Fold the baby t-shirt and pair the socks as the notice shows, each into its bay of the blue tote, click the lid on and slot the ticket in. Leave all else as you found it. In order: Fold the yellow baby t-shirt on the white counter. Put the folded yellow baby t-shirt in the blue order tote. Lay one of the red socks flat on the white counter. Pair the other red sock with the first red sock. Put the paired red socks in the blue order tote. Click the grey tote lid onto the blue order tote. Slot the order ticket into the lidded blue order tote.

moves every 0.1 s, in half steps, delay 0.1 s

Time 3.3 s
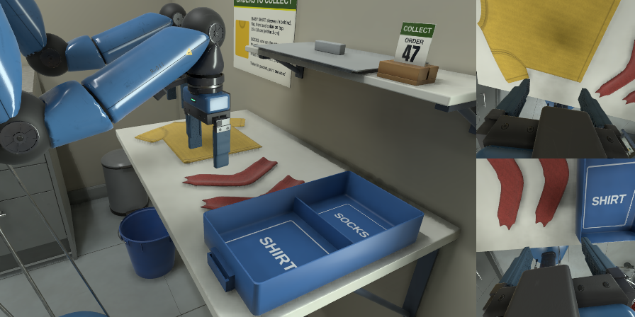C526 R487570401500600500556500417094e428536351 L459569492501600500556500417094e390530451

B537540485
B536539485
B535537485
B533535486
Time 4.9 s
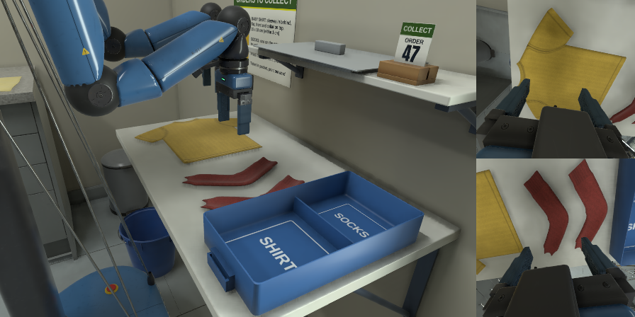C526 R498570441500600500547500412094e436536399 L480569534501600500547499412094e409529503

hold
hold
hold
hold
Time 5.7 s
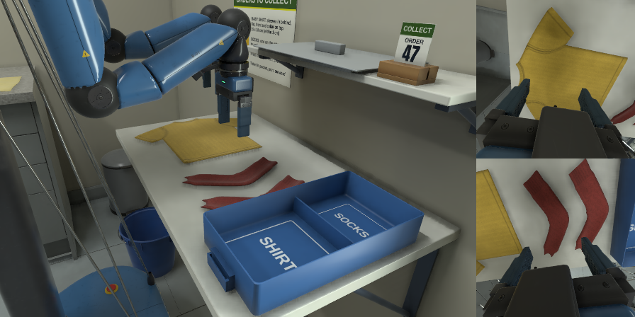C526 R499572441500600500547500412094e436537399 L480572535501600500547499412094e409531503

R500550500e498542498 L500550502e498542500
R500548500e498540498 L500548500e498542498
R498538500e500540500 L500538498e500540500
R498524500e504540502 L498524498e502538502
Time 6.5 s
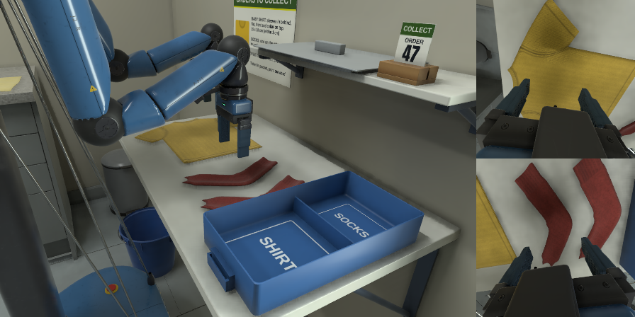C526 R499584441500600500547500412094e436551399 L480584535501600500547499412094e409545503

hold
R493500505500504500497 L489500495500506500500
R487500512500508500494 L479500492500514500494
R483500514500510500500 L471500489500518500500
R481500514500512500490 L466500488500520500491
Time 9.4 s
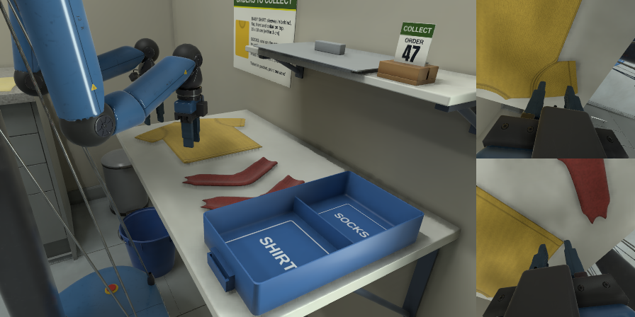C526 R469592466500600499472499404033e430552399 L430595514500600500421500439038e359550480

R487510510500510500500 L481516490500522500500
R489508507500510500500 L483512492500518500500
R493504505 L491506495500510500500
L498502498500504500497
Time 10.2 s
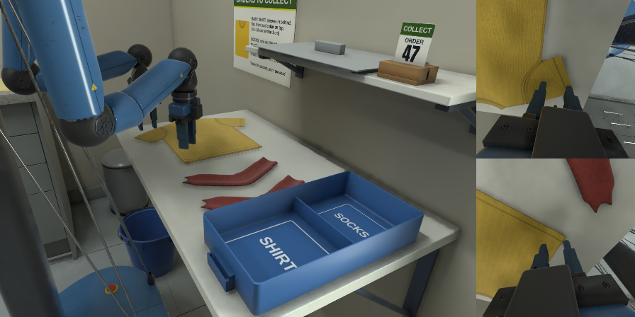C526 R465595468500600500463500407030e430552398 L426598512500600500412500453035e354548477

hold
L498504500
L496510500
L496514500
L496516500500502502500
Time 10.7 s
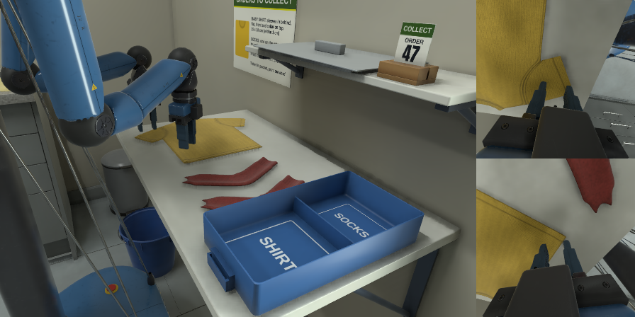C526 R465595468500600500463500407030e429552398 L425600512501600500412500453035e354548477

L494516501
L496516502
L496514500
L496512500
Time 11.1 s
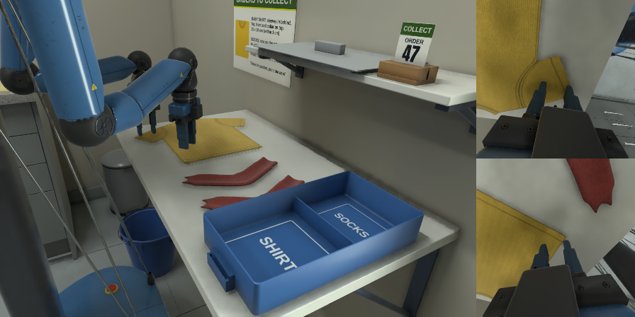C526 R465595468500600500463500407030e429552398 L424604513500600500412500453035e353548477

hold
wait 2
L500500500
L500502500
hold
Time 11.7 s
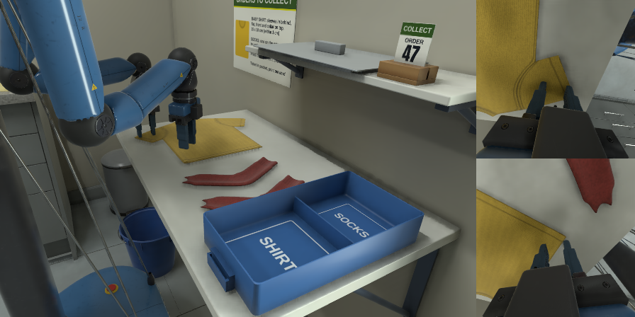C526 R465595468500600500463500407030e429552398 L424605513500600500412500453035e353548476

L500502500
hold
L500502500
hold
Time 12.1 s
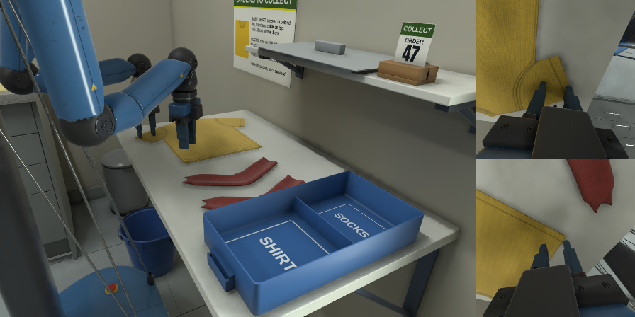C526 R465595468500600500463500407030e429552398 L424605513500600500412500453035e353548476

L500502500
hold
L500502500
hold
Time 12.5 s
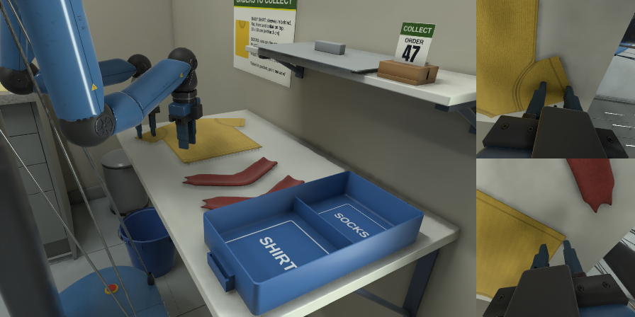C526 R465595468500600500463500407030e429552398 L424606513500600500412500453035e353548476

hold
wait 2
L500502500
hold
hold
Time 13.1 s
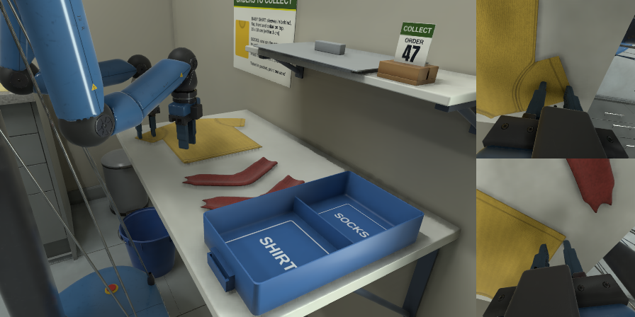C526 R465595468500600500463500407030e429552398 L424606513500600500412500453035e353548476

L500502500
hold
hold
L500504500
L500504500500500500497
L500502500500500500497
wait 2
L500504500500500500497
hold
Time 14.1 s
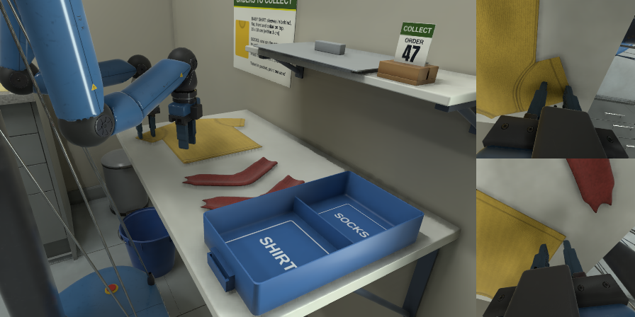C526 R465595468500600500463500407030e429552398 L424606513500600500412500453032e353548476

L500504500500500500497
hold
L502502502500500500497
L504504502
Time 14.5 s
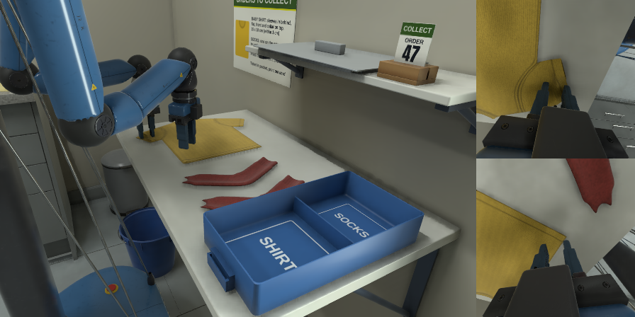C526 R465595468500600500463500407030e429552398 L424606513500600500412500453027e353548476

L504504502500500500497
L504504504
L504504504500500500497
hold
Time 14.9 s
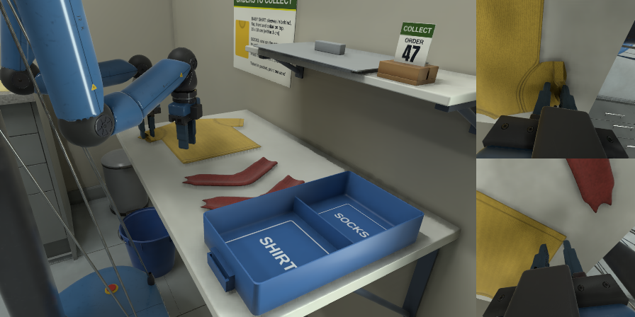C526 R465595468500600500463500407030e429552398 L425606513500600500412500453021e354548477

L502502502500500500496
L504504502
L504504502500500500496
L504504502
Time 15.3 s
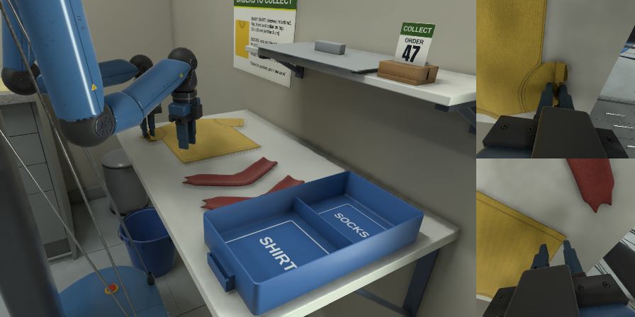C526 R465595468500600500463500407030e429552398 L425606513500600500412500453014e354548477

L502504502500500500497
L502504504
L504504504500500500497
hold
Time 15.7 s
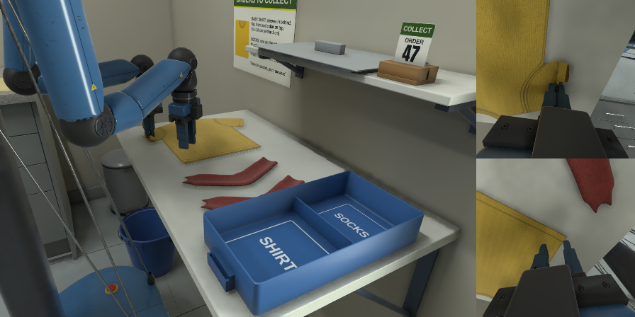C526 R465595468500600500463500407030e429552398 L426606514500600500411500453006e355549477

L502504502
L502504502
L502504502
hold
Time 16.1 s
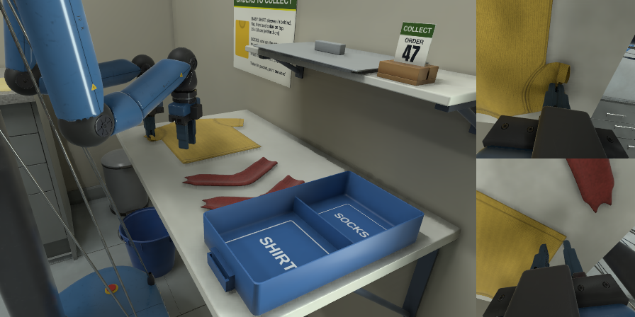C526 R465595468500600500463500407030e429552398 L427606514500600500411500453004e356549478

hold
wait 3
R498502500500492500500
R496504500500482500500
R496506500500474500500
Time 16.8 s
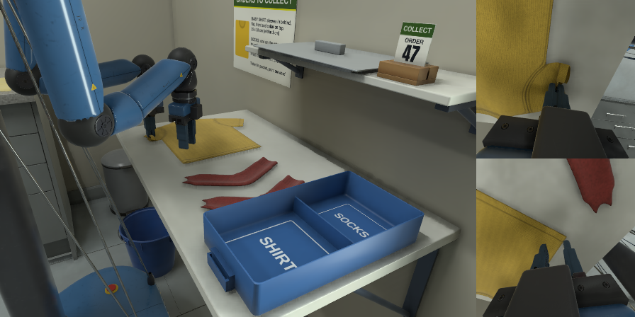C526 R465595468500600500465500406030e429552398 L427606514500600500411500453004e356549478

R494506499498472500500
R494508499498468502500
R494508499500466502500
R494510501500464500500
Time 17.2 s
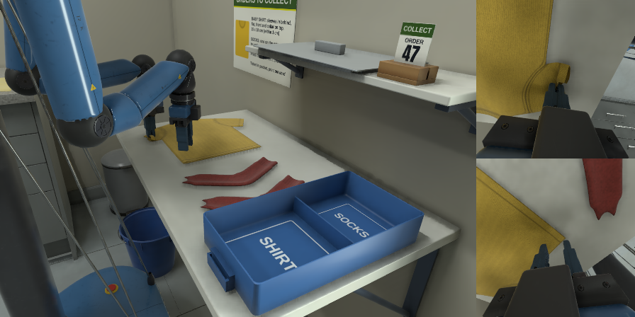C526 R464596468500600500486500401030e429552398 L427606514500600500411500453004e356549478

R494512501500464500500
R494512499500464500500
R494512499500464500500
R496512498500470500500
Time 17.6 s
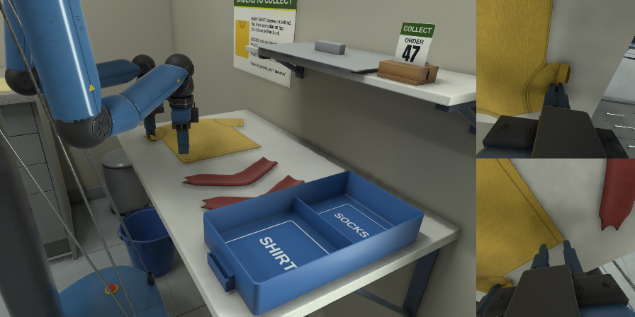C526 R462599468500600500513500401030e429552397 L427606514500600500411500453004e356549478

R496514498500476500500
R496516500500480500500
R498514500500482500500
R498514500500484500500
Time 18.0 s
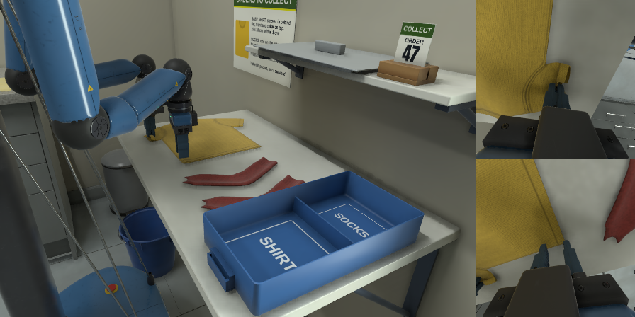C526 R461602468500600500533500406030e428552396 L427606514500600500411500453004e356549478

R498514500500484500500
R498512500500486500500
R500510500500488500500
R500506500
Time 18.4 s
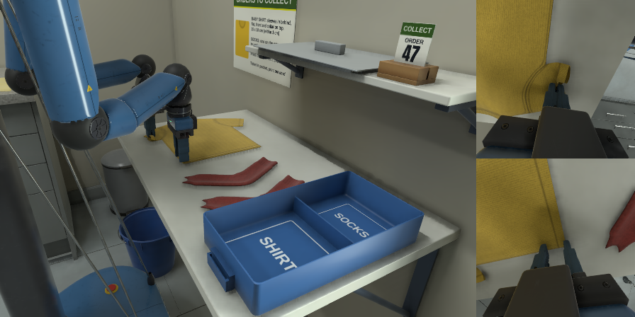C526 R461605467500600499544500410030e428552395 L427606514500600500411500453004e356549478

hold
hold
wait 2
R500502500
hold
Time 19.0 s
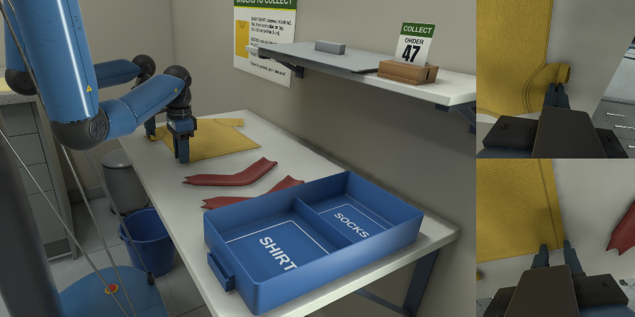C526 R461606467500600500547500412030e428552395 L427606514500600500411500453004e356549478

R500502500
R500502502
hold
R500502500
R500504500
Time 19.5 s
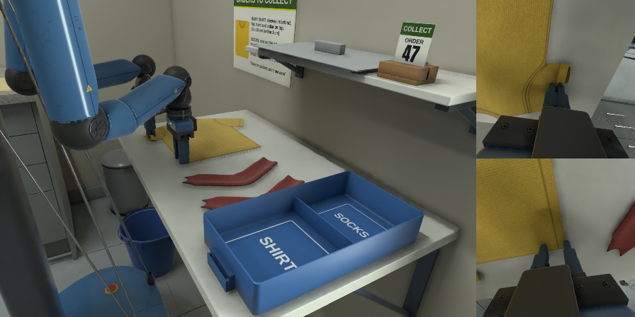C526 R461606467500600500547500412030e428552395 L427606514500600500411500453004e356549478

hold
hold
R500504500500500500496
hold
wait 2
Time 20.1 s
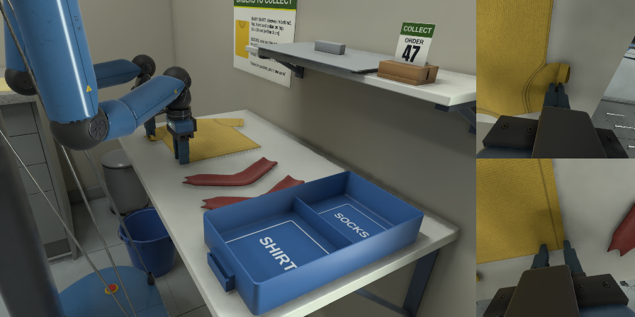C526 R461606467500600500547500411030e428552395 L427606514500600500411500453004e356549478

hold
hold
R500504500500500500496
R500506502
R498504504500500502496
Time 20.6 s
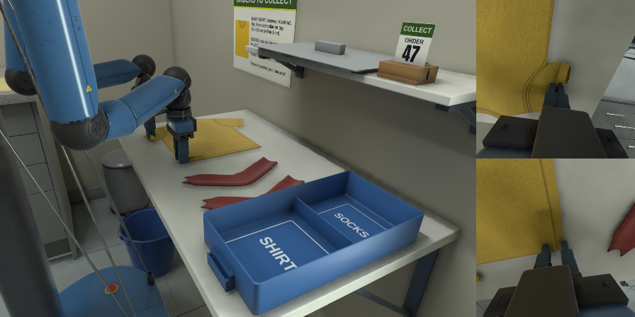C526 R461606467501600500547500411022e428552395 L427606514500600500411500453004e356549478

R498504504
R498504504498500500496
R498506504
R498506504500500500496
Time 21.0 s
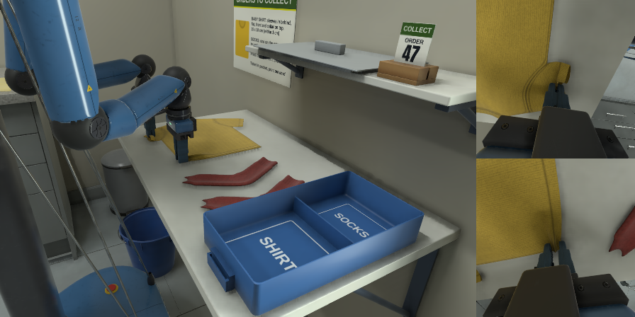C526 R460606468500600500546499411015e428552396 L427606514500600500411500453004e356549478

R496504504
R496504502500500502497
R498506502
R498506504500500500497
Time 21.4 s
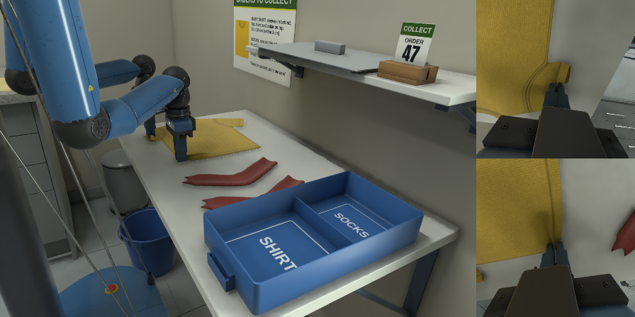C526 R460606469500600500547500411007e428552396 L427606514500600500411500453004e356549478

hold
R498506504
hold
R498506502
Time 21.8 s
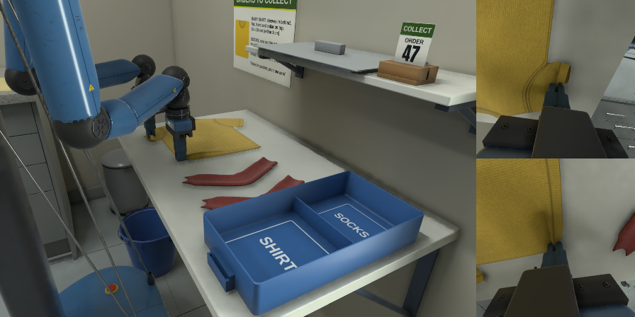C526 R460606470501600500546499411004e428552397 L427606514500600500411500453004e356549478

hold
hold
R500504500
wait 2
R500500500498498504500 L500496502498500504500
R500496500497498508500 L502490502497500506500
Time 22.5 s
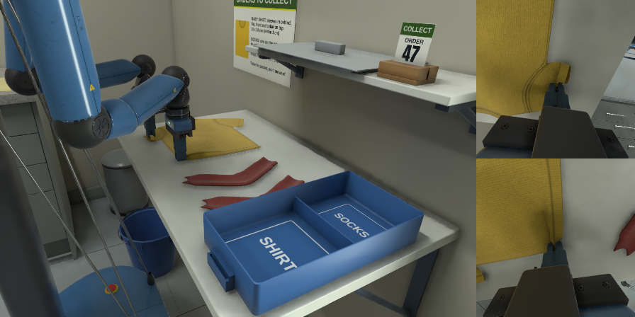C526 R460606470501600500546500411004e428552397 L427606514500600500411500453004e356549478

R502492502497500508500 L504486502497500506500
R502488502497500506500 L504482502497500506500
R502486502497500506500 L504480504497500506500
R504486502497500506500 L506480503497498506500
